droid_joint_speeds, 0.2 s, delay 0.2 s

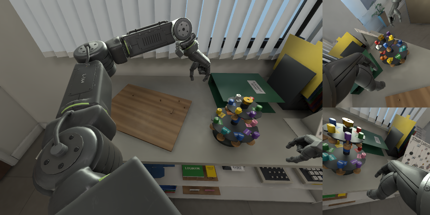R joints 80 40 -80 107 62 -62 60, 546 -54 153, -8 25 -97, 97 26 -1, 26, tips 13 13 104, 13 66 106, 5 37 62, -8 34 56, -18 33 50. L joints 101 68 -90 89 112 -67 -30, 543 326 244, 0 -1 -100, -65 76 0, 22, tips 13 -15 105, 13 -63 106, 6 -37 62, -8 -33 56, -18 -33 49. Torso joints 641. Base. Head 49 45. Camera 107 63 554, 46 54 -71, 76 -65 0

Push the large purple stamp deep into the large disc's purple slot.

[-0.01, -0.40, -0.07, -0.46, -0.05, 0.09, -0.02, 0.68, 0.000, 0.000, 0.000, 0.000, 0.000, 0.000, 0.000, 0.000, 0.000, 0.000, 0.000, 0.000, 0.000, 0.000, 0.000, 0.00, 0.00, 0.00, 0.01, 0.00, 0.00, 0.01, 0.72, 0.000, 0.000, 0.000, 0.000, 0.000, 0.000, 0.000, 0.000, 0.000, 0.000, 0.000, 0.000, 0.000, 0.000, 0.000, 0.000, 0.000, 0.000, 0.00, 0.00, 0.00]
